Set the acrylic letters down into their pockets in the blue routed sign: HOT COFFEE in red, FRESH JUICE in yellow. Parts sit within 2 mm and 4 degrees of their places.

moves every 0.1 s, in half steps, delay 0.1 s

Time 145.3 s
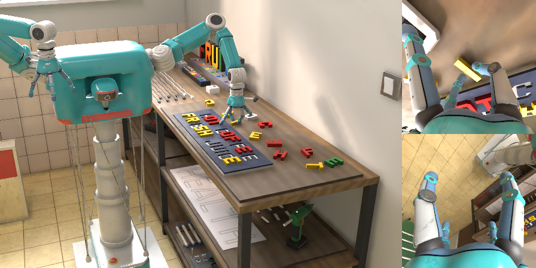C523 R371626650500600501594500535126t500427623i572500623m500572623r428500623e302567671 L542699760500600500565500424020t500517623i595500610m500483623r406500611e519599811

hold
Lt500493500i505500495m500507500r494500494
hold
Li505500495
Lr495500495
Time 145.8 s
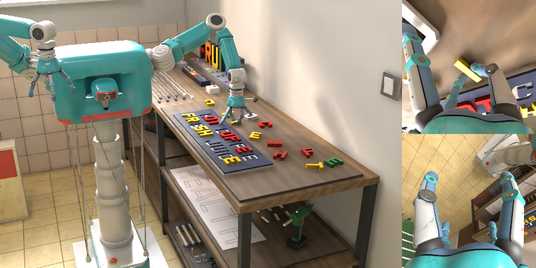C523 R371626650500600501594500535126t500427623i572500623m500572623r428500623e302567671 L543699760500600500565500424010t500511624i597500608m500488623r404500609e519599811

Lt500498499m500504499
Lt500497498m500506498
Lt500496498m500508498r498500498
Lt500495497m500508497
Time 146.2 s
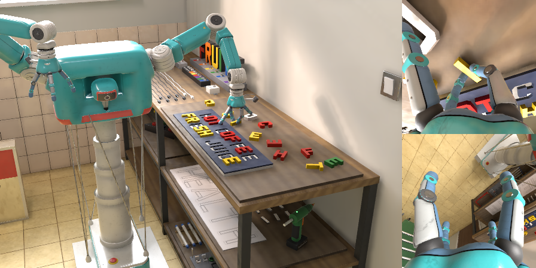C523 R371626650500600501594500535126t500427623i572500623m500572623r428500623e302567671 L543699760500600500565500424009t500511624i598500607m500489624r401500606e519599811

Lt500494497m500509496
Lm500509495
hold
hold
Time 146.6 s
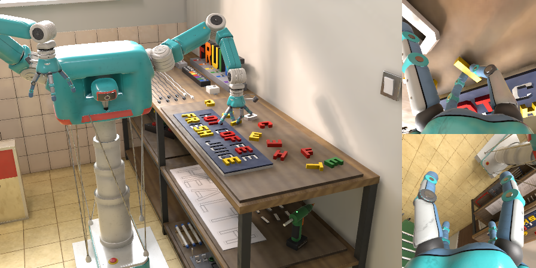C523 R371626650500600501594500535126t500427623i572500623m500572623r428500623e302567671 L542699760500600500565500424008t500511623i598500606m500490624r400500605e519599811

L500490500
L500482500
L498470500
L496460493500502500500
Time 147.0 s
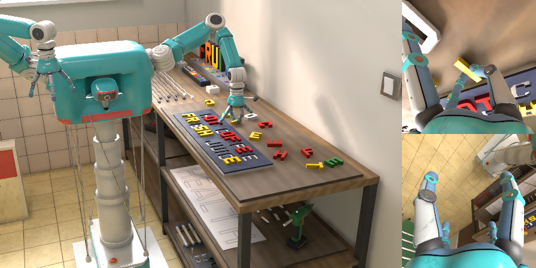C523 R371626650500600501594500535126t500427623i572500623m500572623r428500623e302567671 L543696760500600500565500424008t500511623i598500606m500490624r400500605e518598812

L491458471500504500500
L486464443500506500500
L480478410500510500500
L473492388502514500500
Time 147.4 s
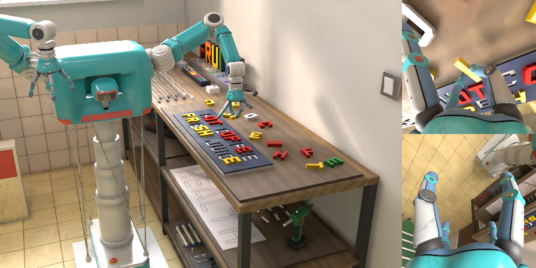C523 R371626650500600501594500535126t500427623i572500623m500572623r428500623e302567671 L541689753500600500563500422008t500511623i599500606m500490624r400500605e518598811

L471496379502514500500
L472496377500514500500
L470496377498514500500
L470496377498516500500e533522389
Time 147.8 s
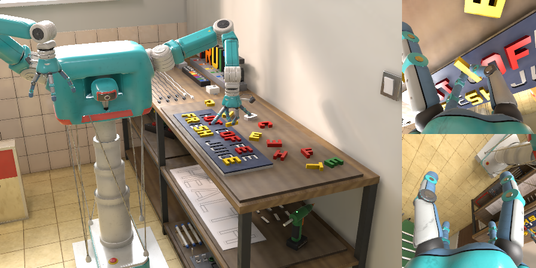C523 R371626650500600501594500535126t500427623i572500623m500572623r428500623e302567671 L534688724500600501553501415008t500511623i599500606m500490624r400500605e533605787

L470496375500516500500e523518380
L472496377500514500500e511516377
L471498381500514500500
L473500390500514500500
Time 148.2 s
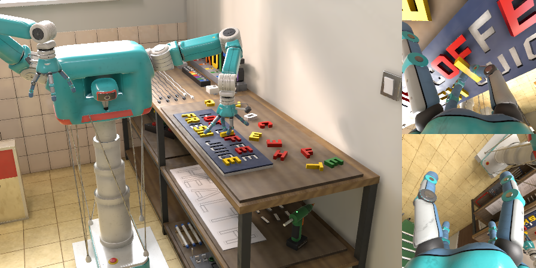C523 R371626650500600501594500535126t500427623i572500623m500572623r428500623e302567671 L529688700499600501545501411008t500511623i599500606m500490624r400500605e536608767

L477508412500510500500
L482512433498508500500
L490512460
L496508483
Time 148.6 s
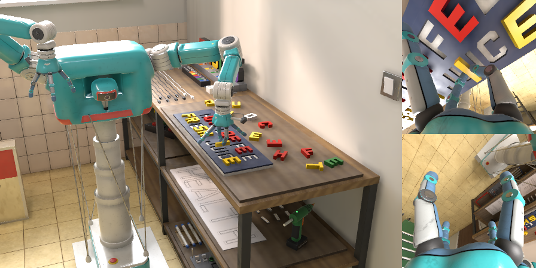C523 R371626650500600501594500535126t500427623i572500623m500572623r428500623e302566671 L524690680499600501537501407008t500511623i599500606m500490624r400500605e534612747

L499502496
hold
hold
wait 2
L500502502501502502500
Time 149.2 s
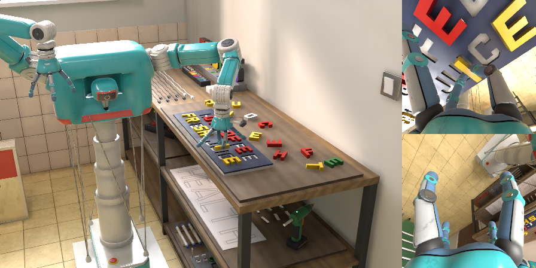C523 R371626650500600501594500535126t500427623i572500623m500572623r428500623e302566671 L524692677499600501537501407008t500511623i599500606m500490624r400500605e533613744

L500506502
L500508500
L500508500502500500500
L498506501
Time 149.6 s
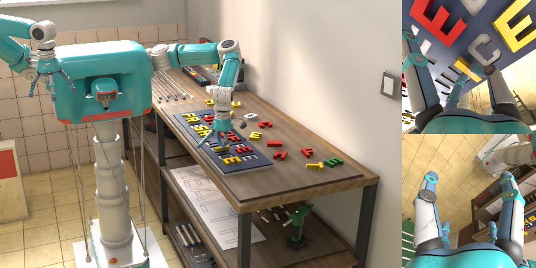C523 R371626650500600501594500535126t500427623i572500623m500572623r428500623e302566671 L524694677498600502536502407008t500511623i599500606m500490624r400500605e533614744

L498504501
L500506502
L500506502
L500504502
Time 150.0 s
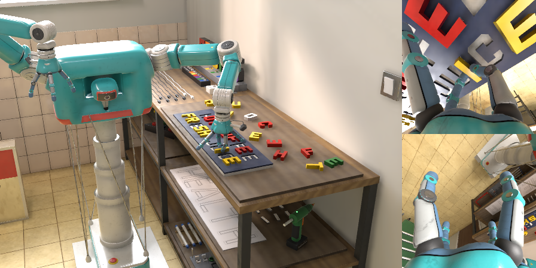C523 R371626650500600501594500535126t500427623i572500623m500572623r428500623e302566671 L523696677498600502536503407008t500511623i599500606m500490624r400500605e533615743

L500502500
hold
L500500502
hold
Lt500499500m500500499r501500500
Li501500499
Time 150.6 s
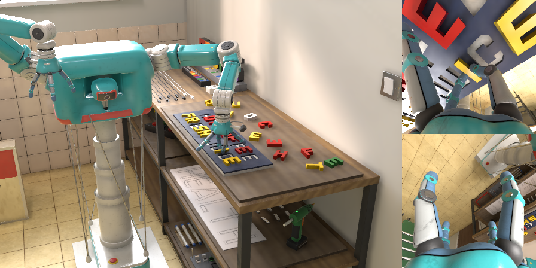C523 R371626650500600501594500535126t500427623i572500623m500572623r428500623e302566671 L523696677498600502536503407008t500511623i599500606m500490624r400500605e533616743

Lm500501500
L500498502t500501500i501500500m500501500r498500498
Lt500503500m500499500
L500498502t500504500m500498500
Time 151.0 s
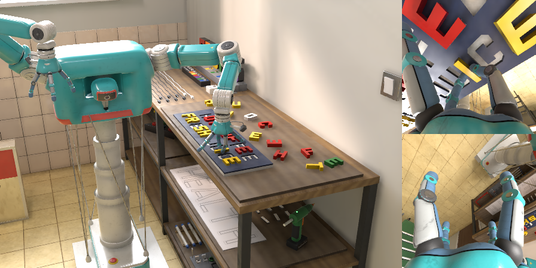C523 R371626650500600501594500535126t500427623i572500623m500572623r428500623e302566671 L523696677498600502536503407010t500511624i599500606m500488624r403500608e533616743

L500492502t500505500i499500501m500496500
L500484502t500506500i498500502m500495500r500500499
L500474502t500503500i499500502r501500501
L500466502
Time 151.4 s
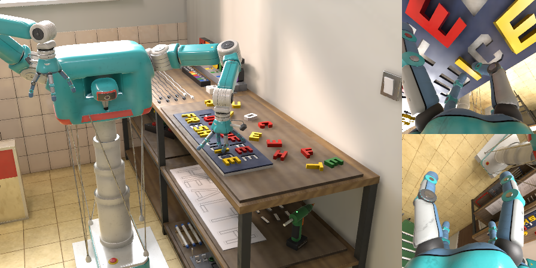C523 R371626650500600501594500535126t500427623i572500623m500572623r428500623e302567671 L523694677498600502536503407019t500517623i597500607m500484624r403500608e533615743

L500470500t500499500i499500501
L500480500r500500499
L500488502
hold
